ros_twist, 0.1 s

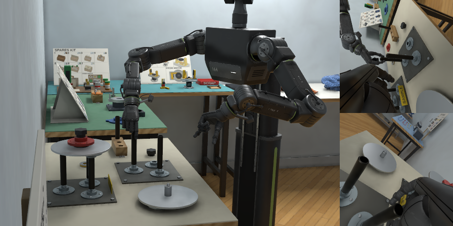R 570 -28 154, 0 0 -100, 57 82 0, 13, tips 8 22 105, 21 57 106, 6 38 58, -8 34 52, -18 34 47. L 481 285 201, 57 0 -82, 0 100 0, 61, tips 13 11 103, 13 -89 104, 5 -37 63, -8 -34 56, -18 -33 50. Base. Camera 1575 1510 649, -59 -78 -21, -80 60 2

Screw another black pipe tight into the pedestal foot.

right_twist: {linear: {x: 0.000, y: 0.000, z: 0.000}, angular: {x: 0.00, y: 0.00, z: 0.00}}
right_gripper: {position: 0.002}
right_thumb: {thumb_x: 0.009, thumb_y: 0.022, thumb_z: -0.004}
right_index: {index_x: -0.004, index_y: -0.023, index_z: -0.004}
right_middle: {middle_x: 0.000, middle_y: 0.000, middle_z: 0.000}
right_ring: {ring_x: 0.000, ring_y: 0.000, ring_z: 0.000}
right_little: {little_x: 0.000, little_y: 0.000, little_z: 0.000}
left_twist: {linear: {x: 0.000, y: 0.000, z: 0.000}, angular: {x: 0.00, y: 0.00, z: 0.00}}
left_gripper: {position: 0.061}
left_thumb: {thumb_x: 0.000, thumb_y: 0.000, thumb_z: 0.000}
left_index: {index_x: 0.000, index_y: 0.000, index_z: 0.000}
left_middle: {middle_x: 0.000, middle_y: 0.000, middle_z: 0.000}
left_ring: {ring_x: 0.000, ring_y: 0.000, ring_z: 0.000}
left_little: {little_x: 0.000, little_y: 0.000, little_z: 0.000}
cmd_vel: {linear: {x: 0.000, y: 0.000}, angular: {z: 0.00}}
